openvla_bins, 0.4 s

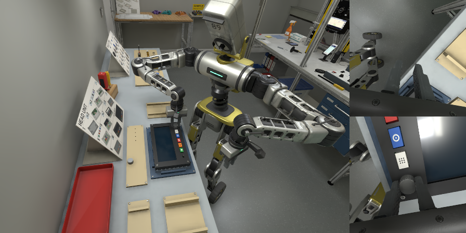R 4 46 1065, -5 77 64, -98 8 -17, 26. L 220 188 747, -5 76 64, -82 33 -46, 21. Base. Camera 1645, 5 -76 -64

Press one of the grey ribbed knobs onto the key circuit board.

128 135 133 128 128 128 0 128 128 128 128 128 128 49 128 128 128
